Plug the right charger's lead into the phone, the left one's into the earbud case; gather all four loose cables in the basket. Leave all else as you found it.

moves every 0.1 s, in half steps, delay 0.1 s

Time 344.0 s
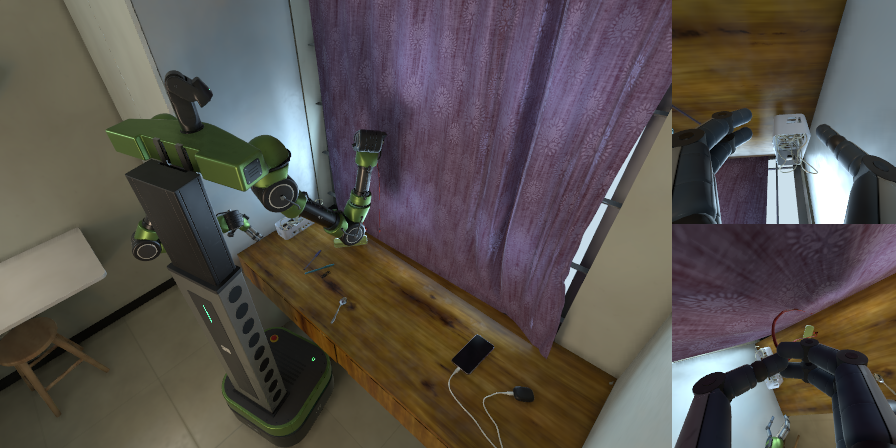C540 R514690565511586549536543417000t500495629i512502630m488502631e490730508 L374789580530589535439489579070t500544644i512457645m488457645e292732505

hold
hold
hold
hold
hold
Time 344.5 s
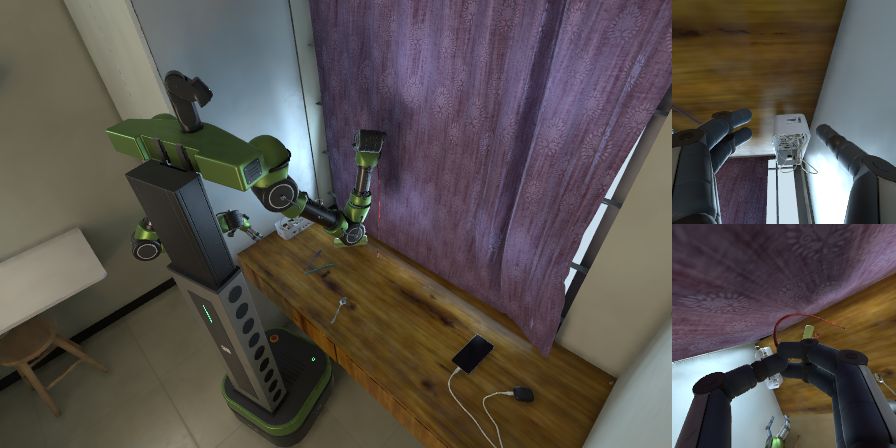C540 R514690565511586549536543417000t500495629i512502630m488502631e490730508 L374789580530589535439489579070t500544644i512457645m488457645e292732505

hold
hold
hold
hold
hold
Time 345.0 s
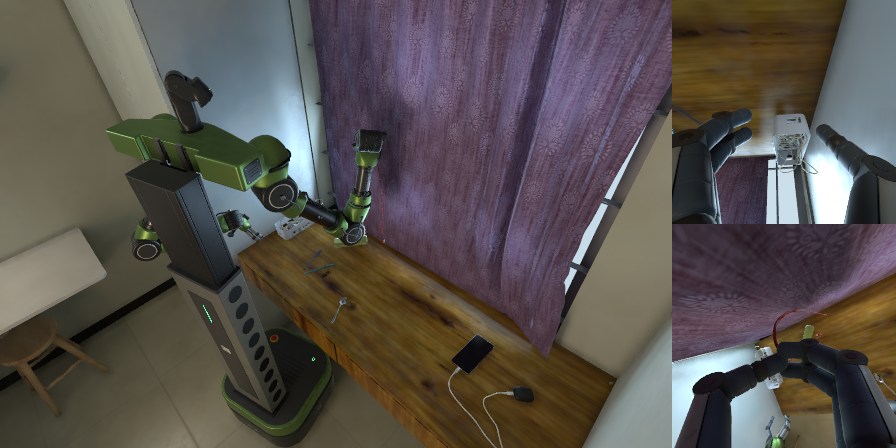C540 R514690565511586549536543417000t500495629i512502630m488502631e490730508 L374789580530589535439489579070t500544644i512457645m488457645e292732505

hold
hold
hold
hold
hold
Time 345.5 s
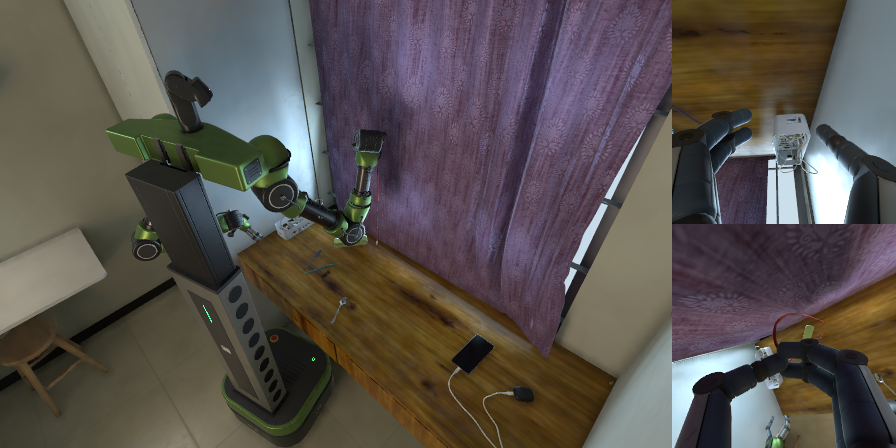C540 R514690565511586549536543417000t500495629i512502630m488502631e490730508 L374789580530589535439489579070t500544644i512457645m488457645e292732505

hold
hold
hold
hold
hold
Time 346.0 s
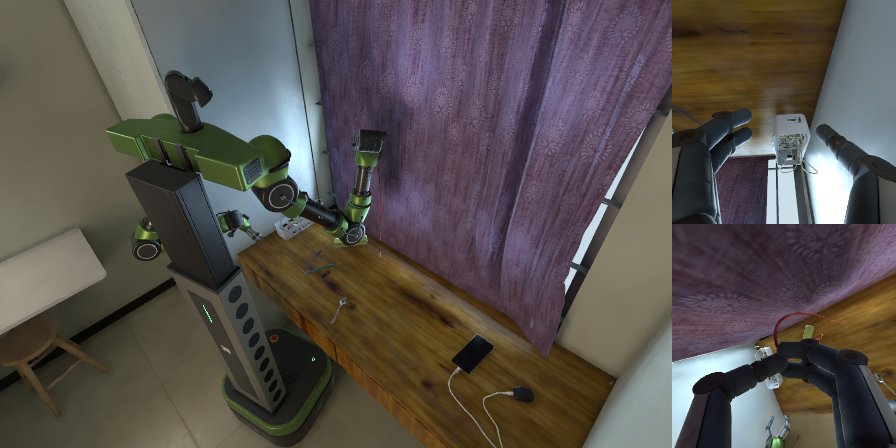C540 R514690565511586549536543417000t500495629i512502630m488502631e490730508 L374789580530589535439489579070t500544644i512457645m488457645e292732505

hold
hold
hold
hold
R496498499
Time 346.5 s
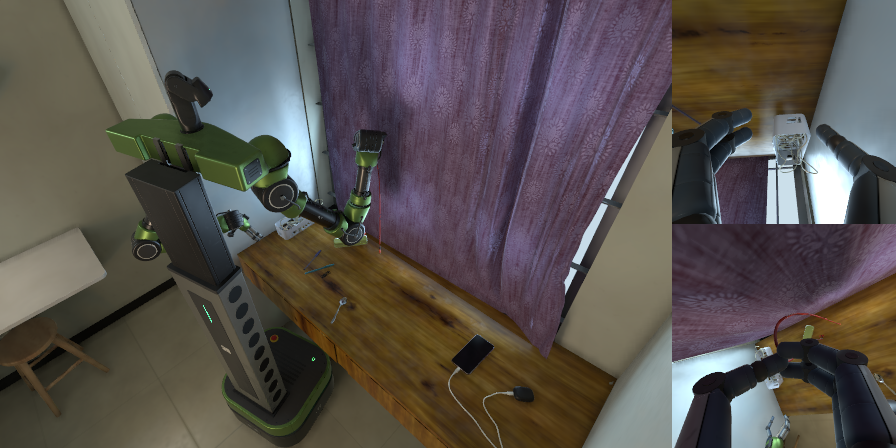C540 R514690565511586549536543417000t500495629i512502630m488502631e490730508 L374789580530589535439489579070t500544644i512457645m488457645e292732505

R494498500
R490496506502498501500
R482496512502496501500
R475494518502492499500
R464492526502490499500
